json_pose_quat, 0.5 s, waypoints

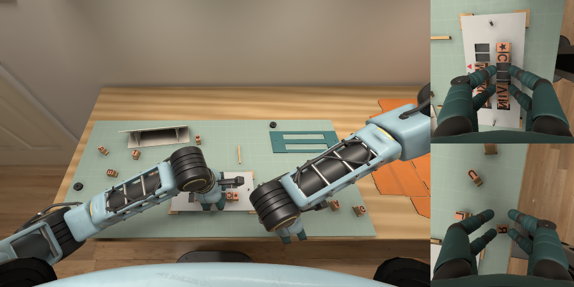R 238 -195 871, 7 -42 -91, -98 -17 0, 20, tips 19 -20 129, 19 16 129, -19 17 129, -19 -17 129. L 313 -5 864, 11 -24 -96, -99 0 -11, 16, tips 19 16 131, 19 -16 131, -19 -17 131, -19 17 131. Base. Head 0 57. Camera 122 0 1429, 54 0 -84, 0 -100 0
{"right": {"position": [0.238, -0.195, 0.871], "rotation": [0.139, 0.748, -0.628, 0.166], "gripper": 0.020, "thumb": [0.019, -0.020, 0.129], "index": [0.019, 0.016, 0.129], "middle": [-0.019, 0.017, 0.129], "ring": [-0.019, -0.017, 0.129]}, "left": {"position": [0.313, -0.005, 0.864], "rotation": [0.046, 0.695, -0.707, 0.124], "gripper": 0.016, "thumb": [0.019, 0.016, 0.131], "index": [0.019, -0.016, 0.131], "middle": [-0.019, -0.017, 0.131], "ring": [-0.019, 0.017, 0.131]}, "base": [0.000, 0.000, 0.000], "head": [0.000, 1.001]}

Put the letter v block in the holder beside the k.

{"right": {"position": [0.236, -0.196, 0.850], "rotation": [0.138, 0.752, -0.622, 0.166], "gripper": 0.032, "thumb": [0.019, -0.024, 0.131], "index": [0.019, 0.024, 0.131], "middle": [-0.019, 0.024, 0.131], "ring": [-0.019, -0.024, 0.131]}, "left": {"position": [0.310, -0.006, 0.856], "rotation": [0.079, 0.695, -0.702, 0.135], "middle": [-0.019, -0.007, 0.128], "ring": [-0.019, 0.007, 0.128]}}
